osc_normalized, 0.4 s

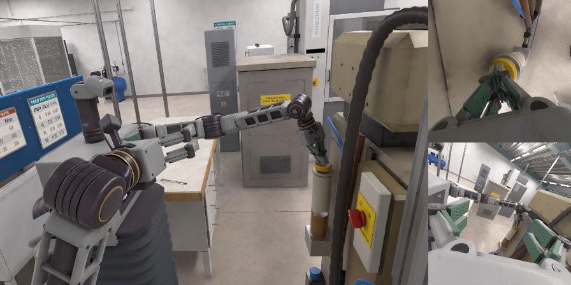R 360 -320 1535, 20 98 -7, 97 -19 16, 112. L 808 187 1246, 39 -2 -92, -85 -40 -35, 0. Camera 520 -847 1729, -11 93 -36, 99 9 -8

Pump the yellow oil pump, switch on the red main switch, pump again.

[0.006, 0.001, -0.001, 0.000, 0.000, 0.000, -1.00, 0.006, 0.005, 0.277, 0.000, 0.000, 0.000, 1.00]
